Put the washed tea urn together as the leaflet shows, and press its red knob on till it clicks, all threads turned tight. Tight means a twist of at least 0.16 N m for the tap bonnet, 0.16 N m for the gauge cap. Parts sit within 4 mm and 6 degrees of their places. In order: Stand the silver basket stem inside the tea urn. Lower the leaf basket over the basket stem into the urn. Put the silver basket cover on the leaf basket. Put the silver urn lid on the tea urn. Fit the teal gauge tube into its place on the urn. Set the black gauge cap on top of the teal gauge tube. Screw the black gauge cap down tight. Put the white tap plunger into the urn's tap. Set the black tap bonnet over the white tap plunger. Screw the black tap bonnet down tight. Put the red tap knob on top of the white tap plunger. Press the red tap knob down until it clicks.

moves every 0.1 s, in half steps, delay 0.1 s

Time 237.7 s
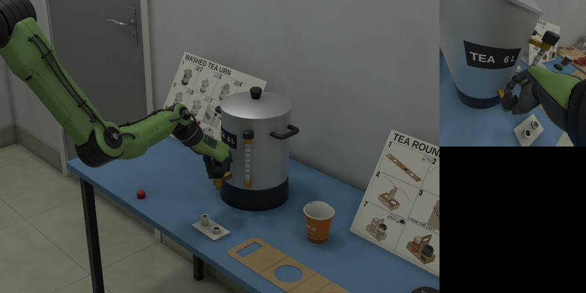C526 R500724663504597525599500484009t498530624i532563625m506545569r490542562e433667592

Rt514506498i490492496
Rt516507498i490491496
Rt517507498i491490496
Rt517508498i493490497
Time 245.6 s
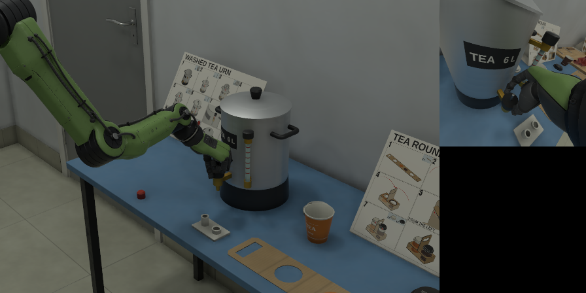C526 R500724663504597525599500484009t499530625i532562626m507544569r490541561e433667592

Rt512506499i492490496r500500501
Rt513507499i491490496
Rt515507498i490490496
Rt517507498i490490496m500500501
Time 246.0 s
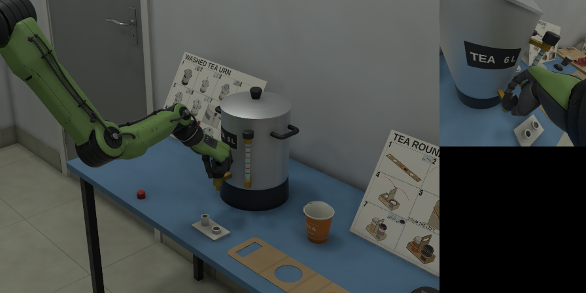C526 R501724662504597525599500484012t501528624i527566626m507544569r490541562e433667592

Rt517508498i491489496
Rt517508498i493488496
hold
Rt511494501i497503500
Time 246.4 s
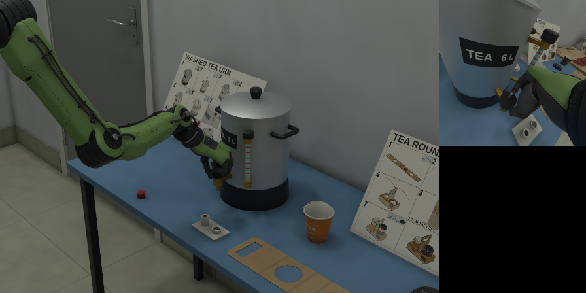C526 R500725661504597525599500484013t507527623i515566625m507544570r490541562e433667591

Rt510491502i498506501
Rt509491502i499507501
Rt499496500i504504500
Rt488500500i512500500
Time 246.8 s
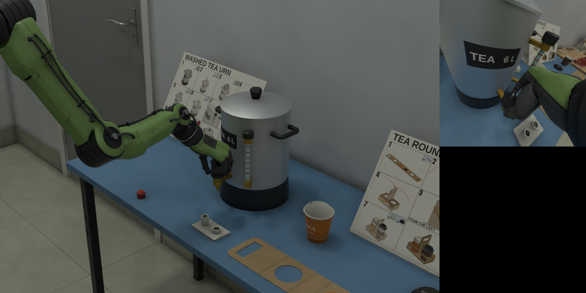C526 R500724663504597525599500484025t515518625i515572626m507544570r490541562e433667592

Rt482505500i518495500
Rt483508500i516492500
Rt492510500i508491499
Rt502512499i498488498
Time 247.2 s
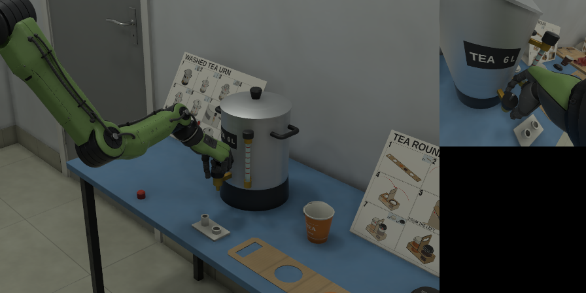C526 R500724663504597525599500484016t496524625i534565626m507544570r490541562e433667592

Rt509514499i493486497
Rt511509500i492488497
Rt511507500
Ri493490497
Rt511507499i492490496
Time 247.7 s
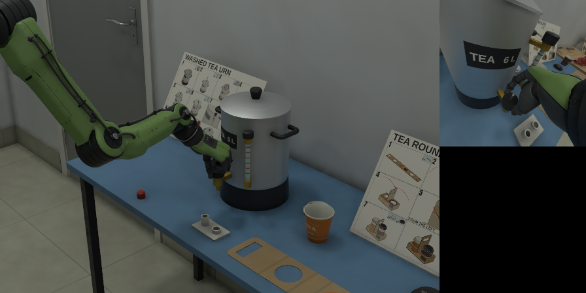C526 R500724663504597525599500484010t499529624i531563626m507544570r490541562e433667592

Rt513507499i492490496
Rt514507499i491490496
Rt516507499i492490496
Rt515508498i492489496
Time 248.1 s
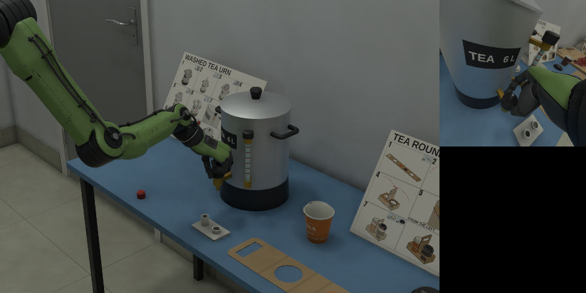C526 R501724662504597525599500484013t502527624i523566626m507544570r490541562e433667592

Rt515508498
Rt511508499i496489497
Rt510502500i499494498
Rt507494501i500503500
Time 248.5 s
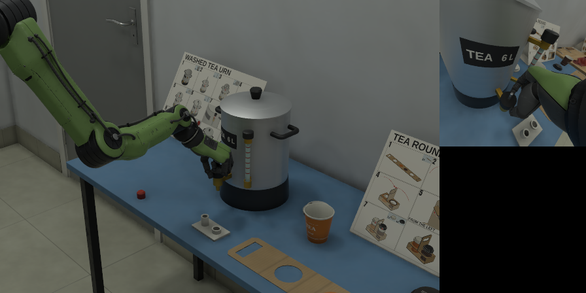C526 R501724661504597525599500484013t505527623i518567625m507544570r490541562e433667591

Rt506490501i500506500
Rt506492501
Rt504495500i499503500
Rt503498500i498501500
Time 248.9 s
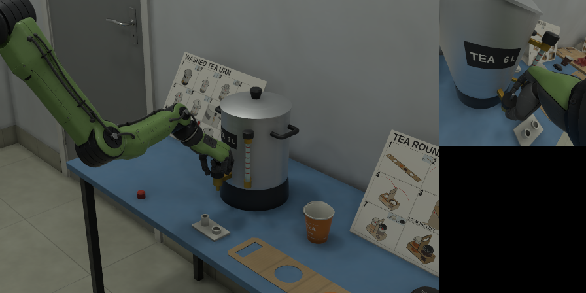C526 R500724663504597525599500484026t512518624i518573625m507544570r490541562e433667592

Rt503499500
Rt500501500i500501500
Rt501502500i499502500m500500503r500500502
Ri498502500m500500504r500499504
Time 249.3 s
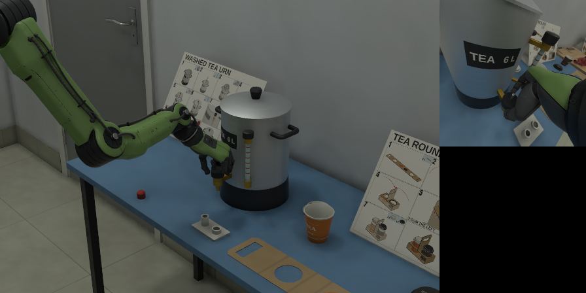C526 R500724663504597525599500484026t514518624i517574625m507544572r490541563e433667592

Rt501501500
R499488496500504500500i499501500
R497472492500510500500
R494462489500514500500
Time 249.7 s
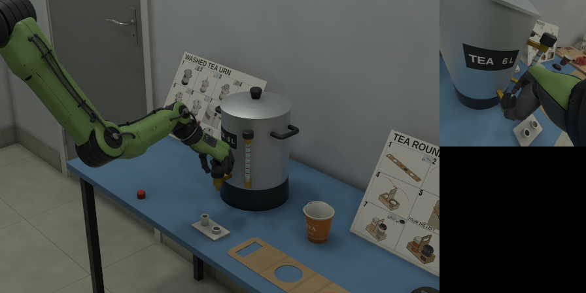C526 R500721662505597525598500480026t514518624i515575625m507544574r490540566e434667591

R492458488500518500500
R492456488500518500500
R494456487500518500500
R492456488500520500500
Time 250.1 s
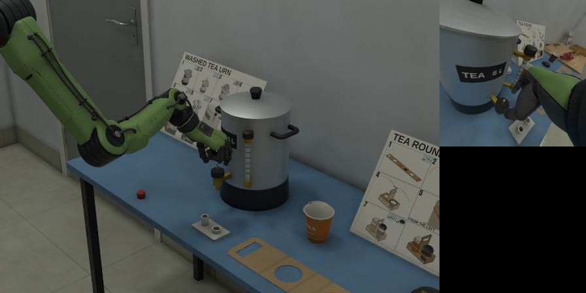C526 R498710658509596525594500465026t515518624i515575625m507544574r490540566e436665589

R490456489500522500500
R488450489498522501500
R484446491498522501500
R478456493500516500500
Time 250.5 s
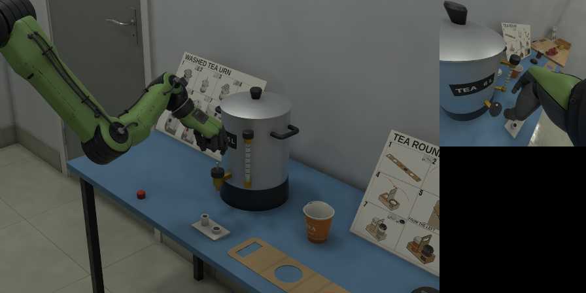C526 R495699656513597523587500451026t515518624i515575625m507544574r490540566e438663589

R473472497502508499500
R463498504503494501500
R453526512505478502500
R446542516507468502500
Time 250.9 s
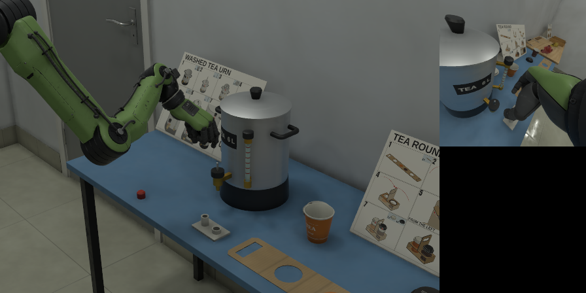C526 R488699657511596526590502456026t515518624i515575625m507544574r490540566e436664586

R443546518508466504500
R443548518508466504500
R443550520510466503500
R443550520511464502500
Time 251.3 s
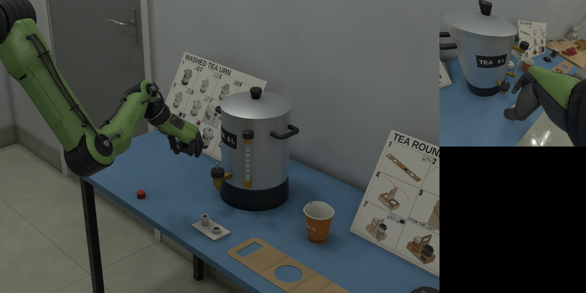C526 R476710661501594533598506480026t515518624i515575625m507544574r490540566e427668579

R443550518509464501500
R441552518509466501500
R439554519511466501500
R439556519512466498500
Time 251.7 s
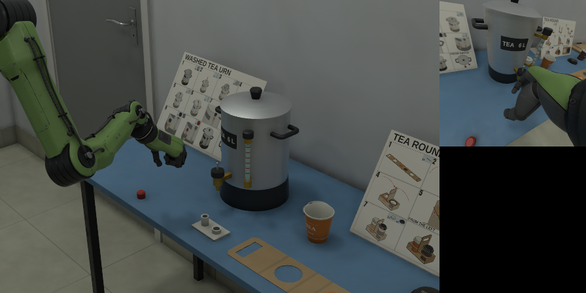C526 R461722666490591539599506511026t515518624i515575625m507544574r490540566e417671574

R438558522512468498500
R439562525511470496500
R442566529511472494500
R454558526507480495500
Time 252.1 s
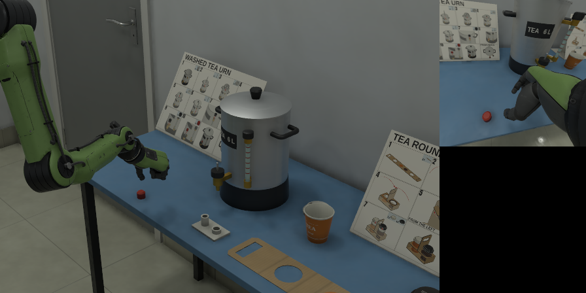C526 R450734671484589543595502531026t515518624i515575625m507544574r490540566e404676576

R472542522503488497500
R486524515
R496510506502498499500
hold
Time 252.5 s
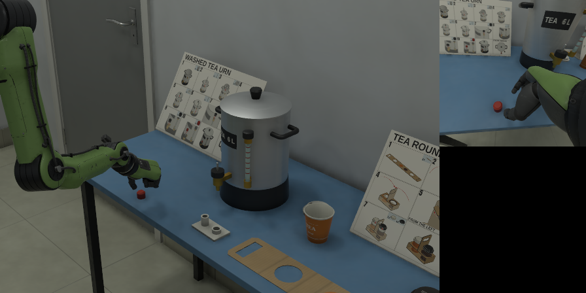C526 R446741674483588544593500536026t515518624i515575625m507544574r490540566e400678580

hold
R497514510
R492530520500498500500
R491536524500496500500
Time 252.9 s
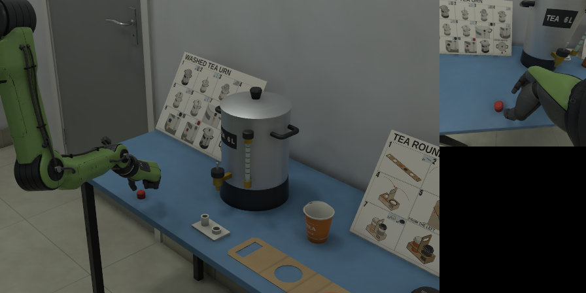C526 R445745677482588544593500538026t515518624i515575625m507544574r490540566e399679583

R491534522
R492530520500498500500
R493526515500498500500
R496520512
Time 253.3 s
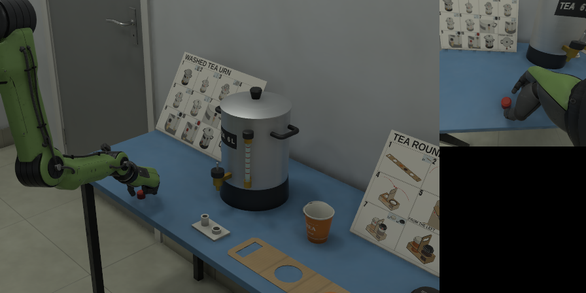C526 R443751680481588543592500539026t515518624i515575625m507544574r490540566e398680589

R496516512500498500500
R498510507
hold
R500500500
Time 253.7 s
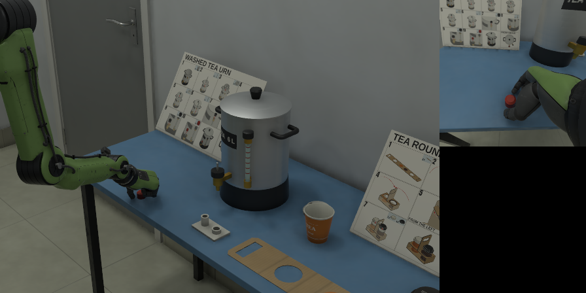C526 R443753682481588543592500540026t515518624i515575625m507544574r490540566e398681592

R500500500
Rt500504500i500496500
Rt500505500i500495500
Ri500495500
Rt500504500i500495500
Rt500503500i500495500
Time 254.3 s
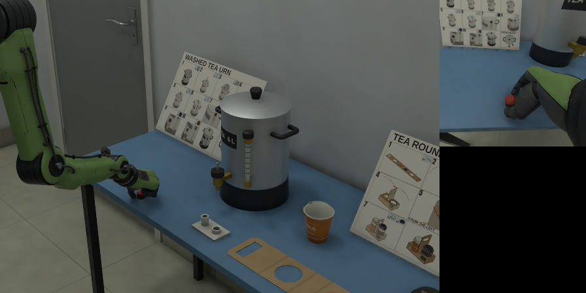C526 R443753682481588543592500540019t515523624i515570625m507544574r490540566e398681592

Rt500503500i500495500
Rt500504500i500495500
Rt500504500i500495500
Rt500504500i500495500
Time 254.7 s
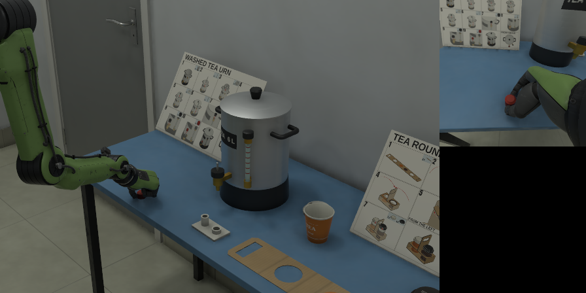C526 R443753682481588543592500540014t515526624i515565626m507544574r490540566e398681592

Rt500503499i500496499
Rt501509498i502490497m500500498r500501498
Rt501516495i503484494m500500497r500500497
Rt501517495
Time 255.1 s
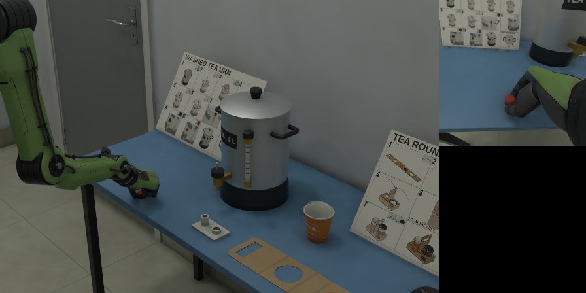C526 R443753682481588543592500540011t515527624i516562625m507544572r490540565e398681592

Rt501516496i502487496m500500497r500500497
Rt501512497i501490497m500500497r500500497
Rm500500497
Ri501489497m500500497r500500497
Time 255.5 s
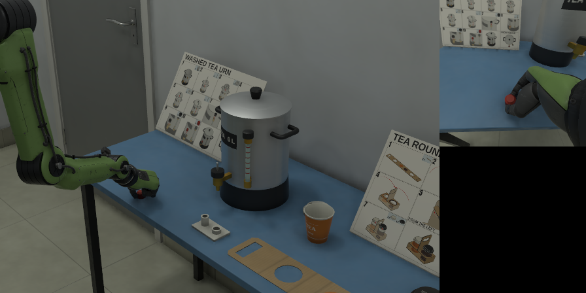C526 R443753682481588543592500540011t515528624i515563625m507544569r490540561e398681592

Rm500500497
hold
R500496500m500500497r500501497
R500482500
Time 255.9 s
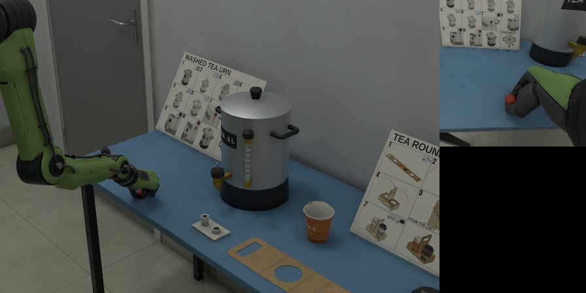C526 R443753682481588543592500540011t515528624i515563625m507544566r490541559e398681592

R502466499m500500497
R511450496500504500500m500501498r500501499
R525438491500508500500
R544432487500512500500
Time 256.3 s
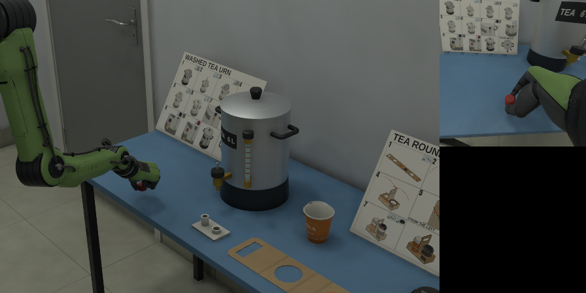C526 R446742681483588544593500537011t515528624i515563625m507545563r490542556e400679587

R563432480498516501500r500501499
R572434477500520500500
R576436476500524500500
R578438475500526500500t502514496i502487496
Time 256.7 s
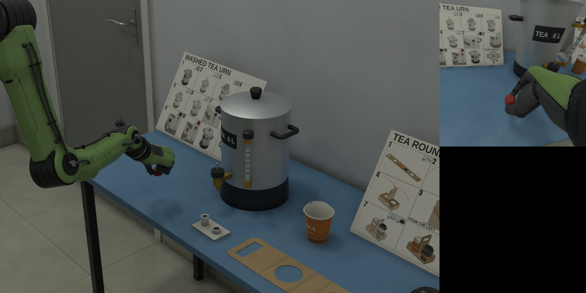C526 R463726676490588546598500521011t515528624i515563625m507545563r490543555e412675581

R581440476500528500500t502515496i502486496
R582442474500532500500t502516496
R579444472500534500500i502485495
R577448473499534498500t502517495i503483494
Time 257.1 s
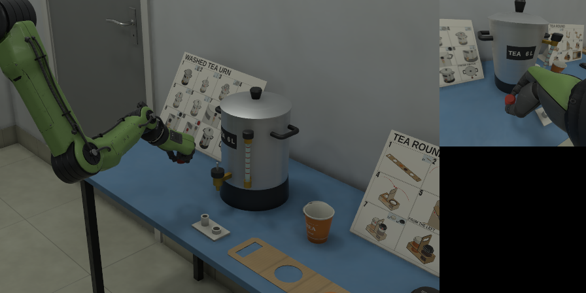C526 R478715671500588547600501500011t515528624i515563625m507545563r490543555e425669579

R576454474499534498500
R575466472499534498500
R570478471499532498500
R555496477500522500500
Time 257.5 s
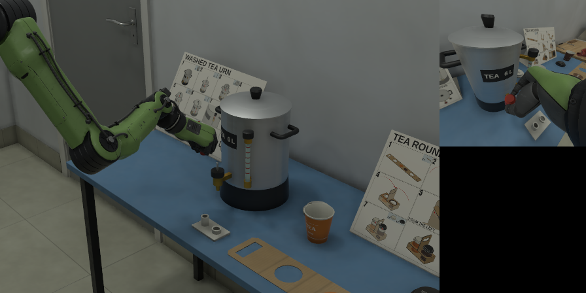C526 R495708665512588546597500475011t515528624i515563625m507545563r490543555e434664581

R536508483498512501500
R518508490
hold
R501498497500500500500
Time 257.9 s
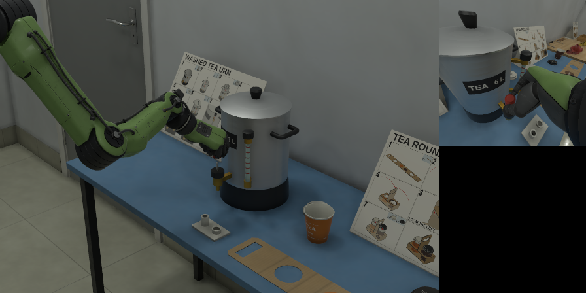C526 R500709662514588544595500469011t515528624i515563625m507545563r490543555e436663582

hold
R500502500500502500500
R500510500501506504500
R500516500502510506500
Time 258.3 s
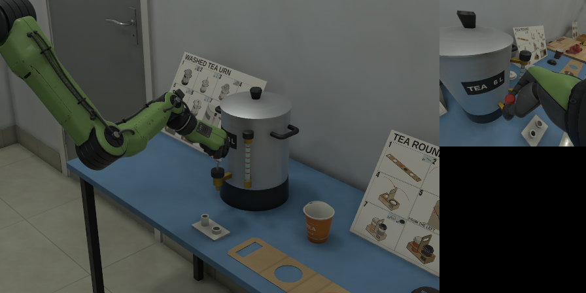C526 R500711662514588545594502466011t515528624i515563625m507545563r490543555e436664582

R500516500502508506500
R500516500
R500514500
R499512498500498500500
